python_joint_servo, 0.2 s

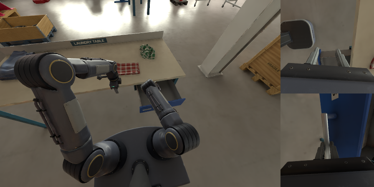R joints -5 102 -51 120 -16 -79 -57, 360 -314 682, 60 1 -80, 80 0 60, 14. L joints -27 43 -11 92 -14 53 108, 490 75 976, 0 0 -100, 99 -17 0, 49. Torso joints 571. Base. Head -12 57. Camera 43 -14 1571, 53 -11 -84, -20 -98 0
right.servo_j([-0.093, 1.783, -0.891, 2.088, -0.284, -1.375, -0.994])
right.gripper.move(0.014)
left.servo_j([-0.468, 0.750, -0.199, 1.606, -0.252, 0.922, 1.879])
left.gripper.move(0.049)
torso.move(0.571)
base.move(0.000, 0.000, 0.000)
head.move(-0.202, 1.002)

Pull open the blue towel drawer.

right.servo_j([-0.083, 1.794, -0.892, 2.111, -0.287, -1.392, -1.004])
right.gripper.move(0.000)
left.servo_j([-0.468, 0.750, -0.199, 1.607, -0.253, 0.922, 1.879])
